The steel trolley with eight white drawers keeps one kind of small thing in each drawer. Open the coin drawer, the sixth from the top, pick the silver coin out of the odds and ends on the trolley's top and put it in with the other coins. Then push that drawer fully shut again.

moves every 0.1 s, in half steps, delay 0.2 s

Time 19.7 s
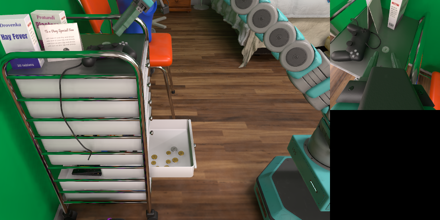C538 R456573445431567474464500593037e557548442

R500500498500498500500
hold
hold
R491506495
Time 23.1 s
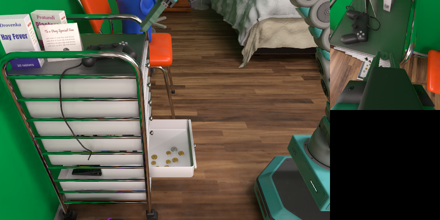C538 R481572450436576489483501599027e583529438

R542588497501510490500
R521598489499506492500
R510600487
R504598487502502498500
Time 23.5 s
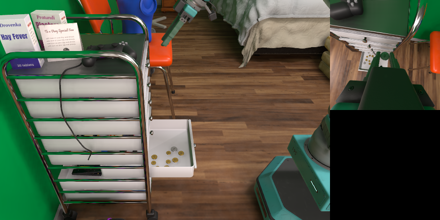C538 R496587451442581497494500600027e595526434

R502600486
R502602486500502498500
R502600486
R500600486500502498500
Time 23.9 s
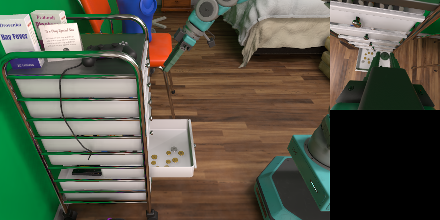C538 R497610448444583498496500600027e592532434

R500598486
R500600486
R502600484500502498500
R502602484
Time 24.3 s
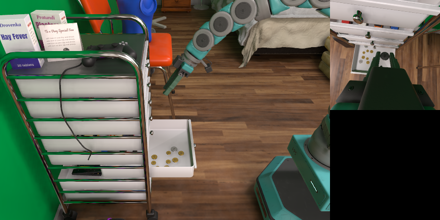C538 R497633445445584499497500600027e586541435

R500600486
R502600486500502500500
R502598488500502498500
R501594492
